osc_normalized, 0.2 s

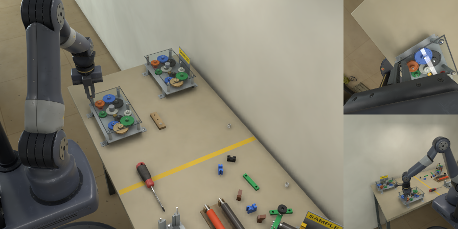R 283 369 909, 0 0 -100, 96 -27 0, 8. Base. Camera 78 -800 1907, 31 65 -70, 90 -43 -1

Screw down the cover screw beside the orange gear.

[0.000, 0.001, 0.000, -0.014, -0.008, -0.655, 1.00, 0.000, 0.000, 0.000]
